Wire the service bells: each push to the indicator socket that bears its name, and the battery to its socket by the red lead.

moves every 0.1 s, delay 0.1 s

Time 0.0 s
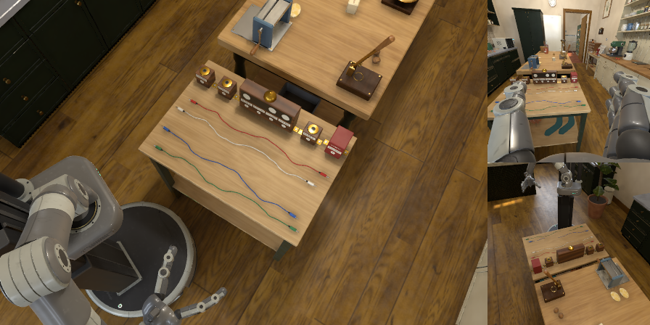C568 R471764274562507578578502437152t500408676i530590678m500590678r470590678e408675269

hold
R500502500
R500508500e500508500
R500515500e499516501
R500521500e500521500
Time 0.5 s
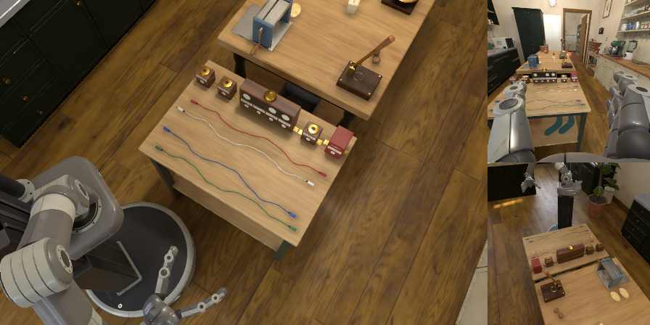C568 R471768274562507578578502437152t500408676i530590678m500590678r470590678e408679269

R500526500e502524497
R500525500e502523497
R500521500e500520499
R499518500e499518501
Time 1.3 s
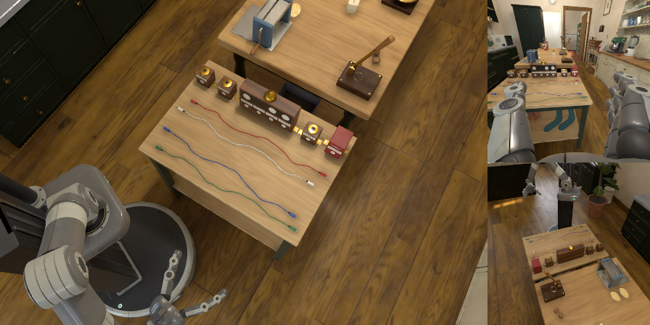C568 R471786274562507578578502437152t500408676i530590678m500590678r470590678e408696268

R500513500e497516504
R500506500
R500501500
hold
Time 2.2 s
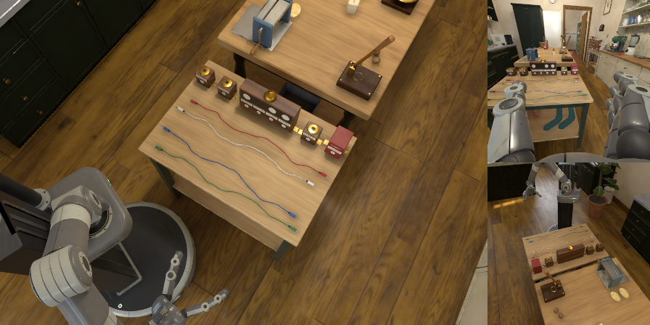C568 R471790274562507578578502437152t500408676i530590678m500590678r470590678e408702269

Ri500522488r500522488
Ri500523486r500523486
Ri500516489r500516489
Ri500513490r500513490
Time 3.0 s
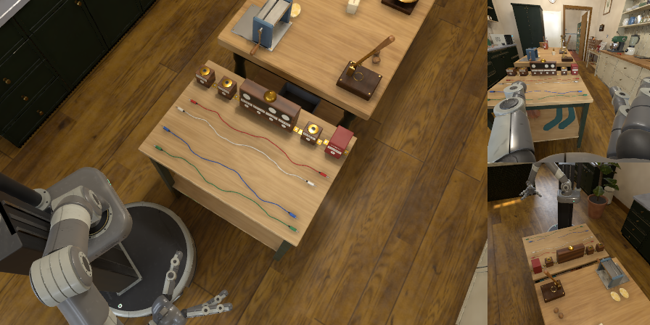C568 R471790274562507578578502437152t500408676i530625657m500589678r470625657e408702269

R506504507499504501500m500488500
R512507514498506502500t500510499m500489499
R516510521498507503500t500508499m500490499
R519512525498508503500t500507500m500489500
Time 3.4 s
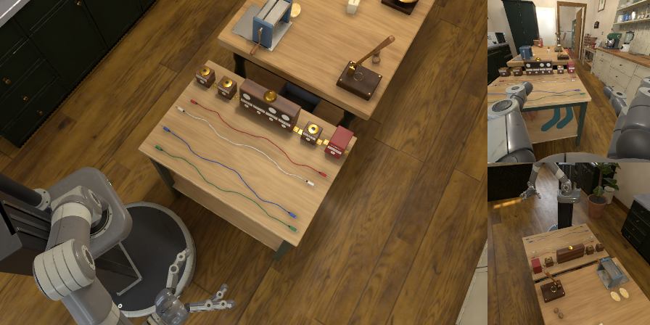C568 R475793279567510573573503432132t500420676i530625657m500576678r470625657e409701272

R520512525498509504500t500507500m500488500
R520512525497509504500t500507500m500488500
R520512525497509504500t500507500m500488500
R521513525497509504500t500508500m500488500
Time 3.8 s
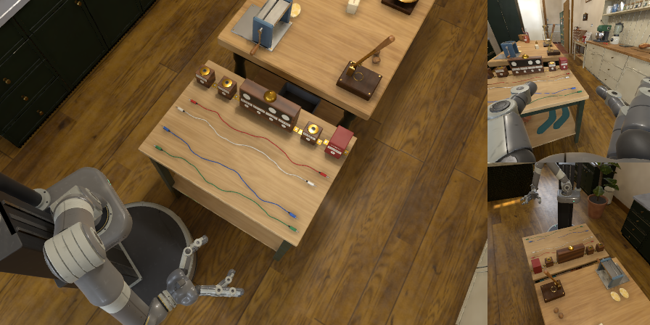C568 R484799290575515564564504423110t500428676i530625657m500562678r470625657e415698281

R521513525497509503500t500508500m500488500
R520513526498509503500t500509500m500488497
R520513526498510504500t500509499m500488491
R521512526497510504500t500510499m500487485
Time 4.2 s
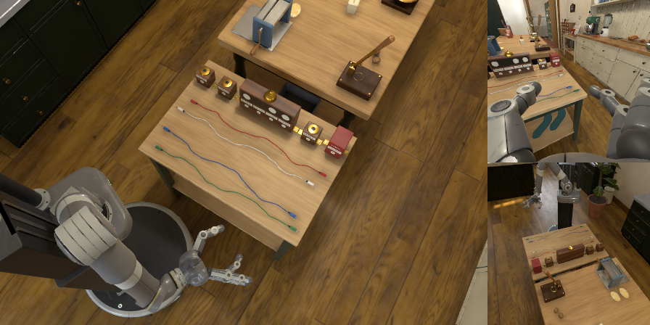C568 R493805301582521553553505415086t500437676i530625657m500547676r470625657e420696289

R521512526497509503500t500510500m500488486
R521513525497509503500t500510500m500496492
R521513525497509504500t500511495m500497496
R521513526498509504500t500512490m500497499
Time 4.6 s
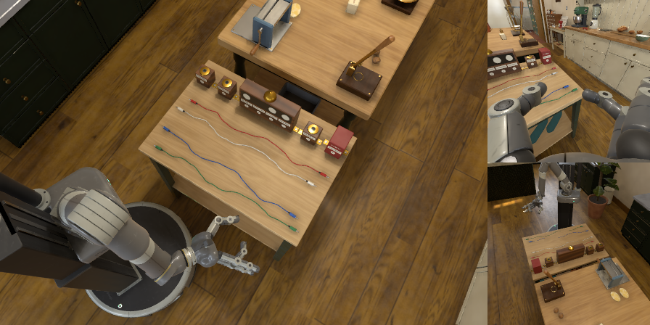C568 R504811313588528539539504408061t500450675i530625657m500534661r470625657e426696302

R521512526498509503500t500512485m500497499
R522513526497509503500t500513486
R522513526497509504500t500509496i500499501m500493498r500499501
R521513526498509504500t500496503i500499500m500500499r500499500
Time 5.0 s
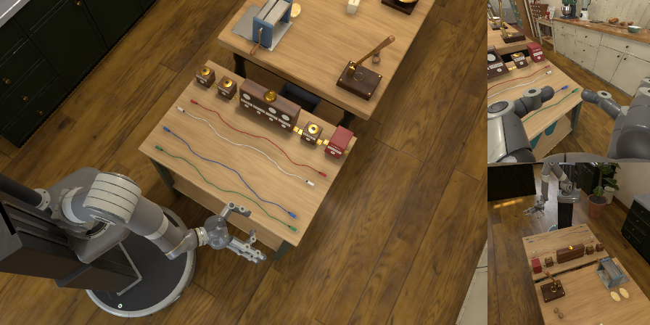C568 R513817322590533528529503404044t500464660i530625657m500531660r470625657e431697310

R522512525498510503500t500497500m500501500e510505525
R522513526497510503500t500500497i500501499r500501499e510507525
R521513525497509503500
R514508518498506502500t500501499m500497499
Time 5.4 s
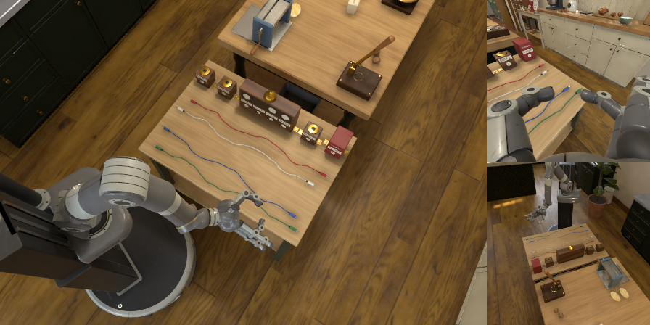C568 R522823333591538514515501401043t500464659i530621661m500531660r470621661e436700321

R507503509499503502500t500506498i500500499m500487495r500500499
R504501504t500499500i500502498m500499500r500502498
R504501504500501500500t500507497i500500499m500494498r500500499
R503503504499502501500t500500499i500503497m500508503r500503497e502502509
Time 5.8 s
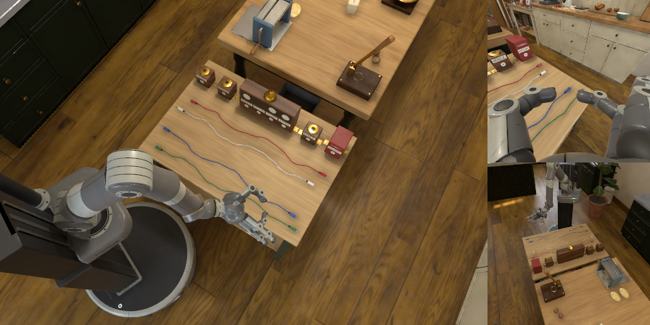C568 R526825337591540509510500401035t500467658i530619662m500525658r470620662e438702327

R502505503t500501500m500506502e501502521
R502505504500501501500t500498501i500503497r500503497e500504531
R503503504500501501500i500503497r500503497e497504535
R504499503499502500500e494503536
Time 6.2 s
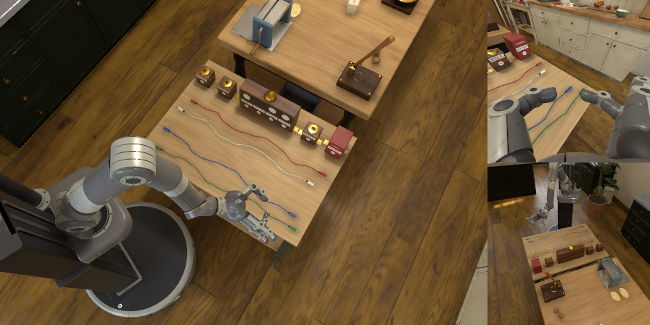C568 R527827338591541508509500400039t500468658i530617664m500530660r470617664e438703335

R502503503500502501500i500505496r500505496e495508541
R500510503500502502500e496514549
R501509503499502502500i500505496r500505496e493518554
R504501504499502500500i500505496r500505496e486519556
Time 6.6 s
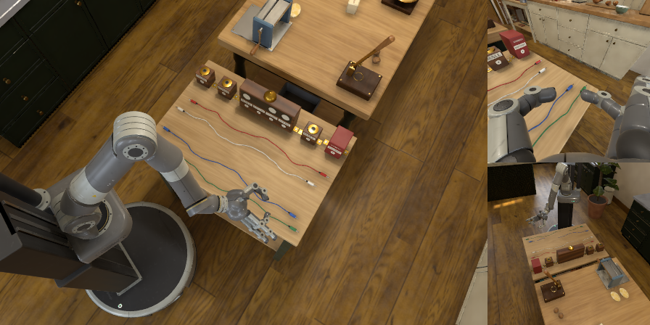C568 R528830340590544506506500400041t500467658i530620661m500531660r470620661e436708359

R506494505499502498500i500504496r500504496e481521557
R506498506499503499500e478531562
R507501508499503500500i500504496r500504496e475540566
R508502509499503500500e475543559
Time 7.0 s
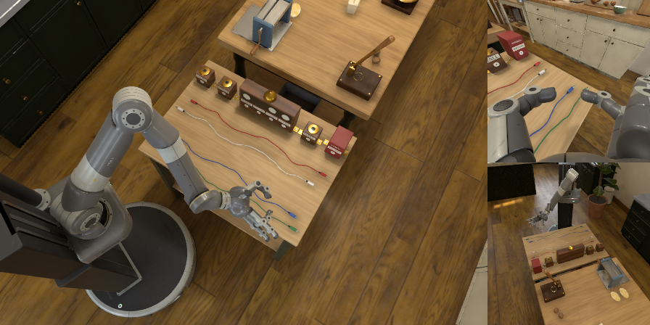C568 R530829342590543503504499400041t500467658i530621661m500531660r470621661e427721385

R508502509499503500500e477541548
R507504508499504500500e479538538
R507505508498504500500e481534530
R511508512498505502500e478542531
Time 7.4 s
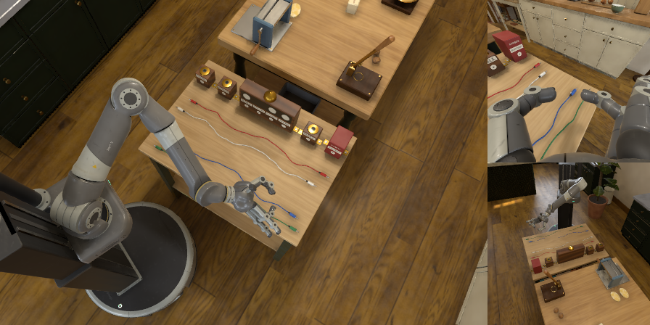C568 R533830345590544499500498400041t500467658i530621660m500531660r470621660e420733398

R517511519498507503500e475550532
R520513524497508502500i500505496r500505496e478545525
R521514525497509502500e486533515
R522515524498510503500i500503497r500503497e494522508
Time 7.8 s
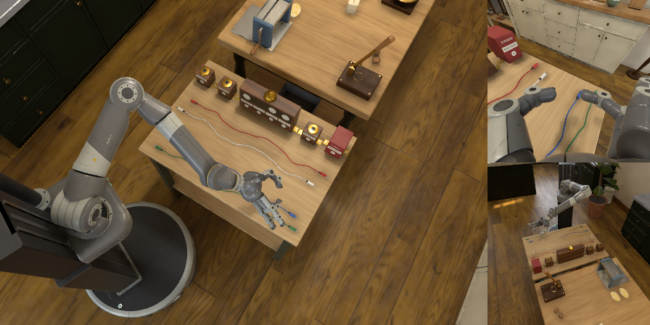C568 R542835355587548487488494401041t500467658i530624657m500531660r470624657e410754412

R522516524498509504500e503514502
R522517524497509504500e510509498
R522517523497509503500e515505495
R522516523498509503500
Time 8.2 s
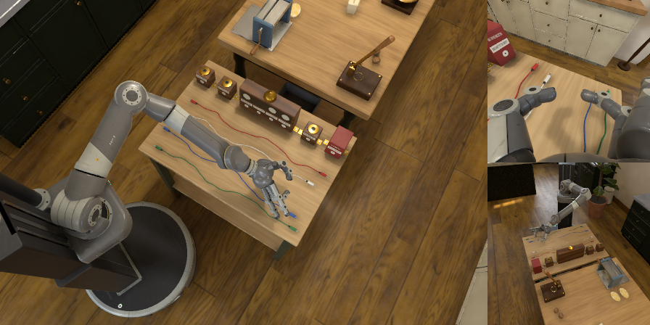C568 R552843365582551473475490404041t500467658i530625657m500531660r470625657e414759411

R522516523498509504500e529495485
R522516521498508504500e534492480
R521514518498508503500e536494477
R517512514499507502500e532499479
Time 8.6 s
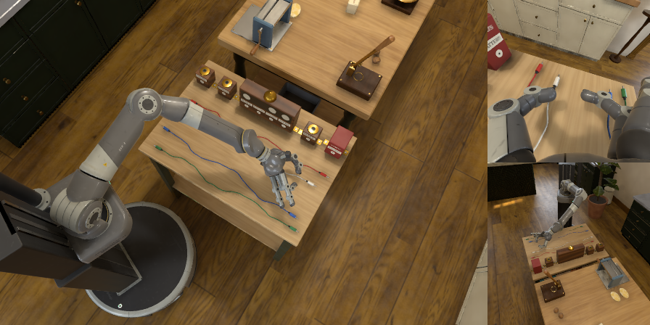C568 R561849373575554463464486408041t500467658i530625657m500531660r470625657e424758406

R513509509499504502500e524503484
R508507504e516502489
R503504501
R501502500501500500500
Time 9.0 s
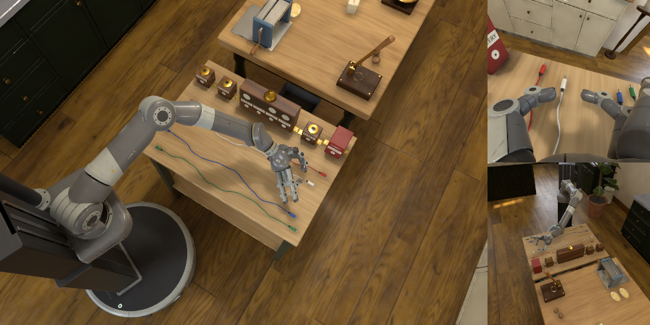C568 R566853377572555457459484410041t500467658i530625657m500531660r470625657e435758398

R500501500
hold
hold
Rt500502500m500499500
R503502498t500506500m500495500
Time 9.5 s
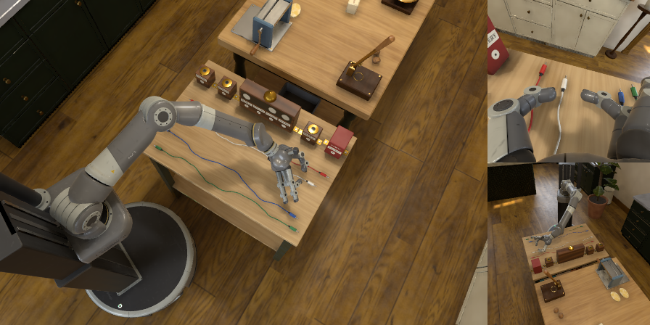C568 R566853377572555458459484410041t500467658i530625657m500531660r470625657e436758398

R508506497e510503492
R514512495500499500500m500495500e519507486
R517516494t500503500m500495500e521510483
R515519495500499500500m500495500e519513484
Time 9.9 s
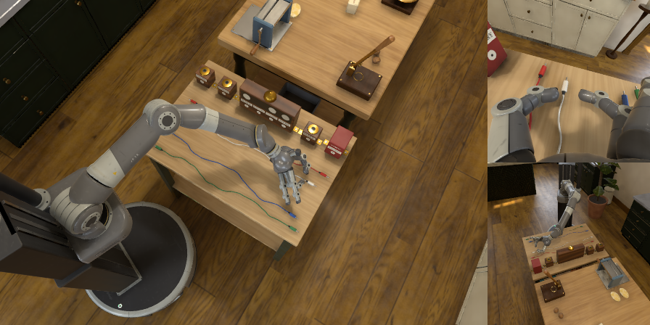C568 R569856376572555458460484410031t500472658i530625657m500526660r470625657e440760394

R511520496t500503500m500495500e515516488
R506514498t500503500m500495500e508512494
R502507500t500504500m500495500e502505498
R500504500500499500500t500504500m500495500e500502500
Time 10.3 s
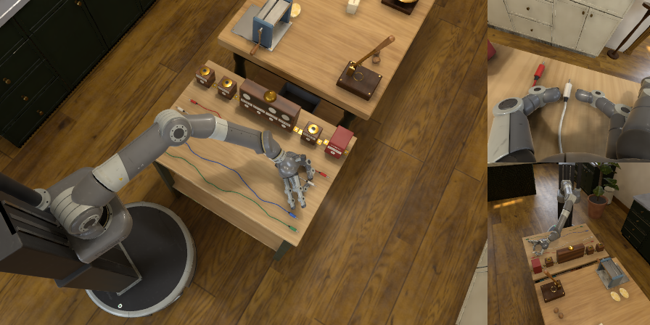C568 R574863374572555458460484410022t500475658i530625657m500520660r470625657e447766389

Rt500504500m500495500e498501501
R499503498t500504500m500495500
Rt500505499m500495500
R499503498499500500500t500505499m500495500
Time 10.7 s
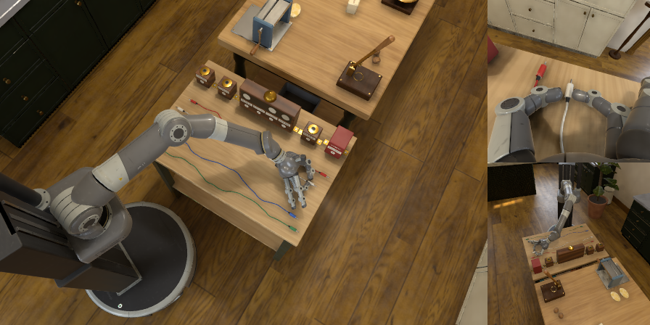C568 R575864374573555459461485409013t500478659i530625657m500514660r470625657e447766389

Rt500505499m500495500
Rt500505500m500495500
Rt500500499m500499499
Rt500506496i500496503m500489493r500496503
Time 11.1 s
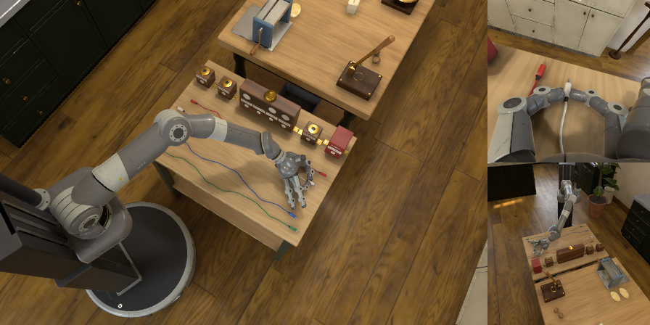C568 R574864374573555459461485409006t500481658i530625657m500511661r470625657e446766389

Rt500512492i500493506m500479485r500493506
Rt500517490i500493506m500473480r500493506
Ri500492506r500492506
Rt500518489i500492506m500472479r500492506
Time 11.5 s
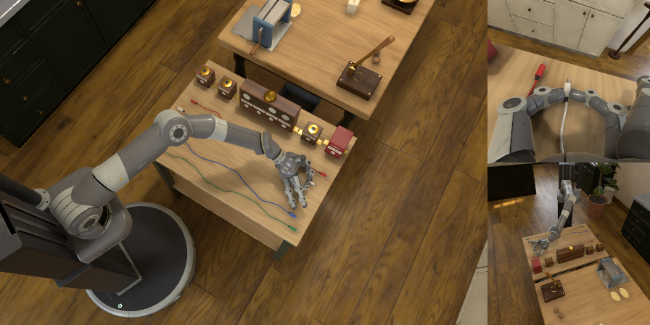C568 R574864374573555459461484409005t500482658i530618662m500510661r470621660e447766389

Ri500492506r500492506
Rt500518489i500508493r500507494
Ri500514489r500512489
Rm500471478r500513488
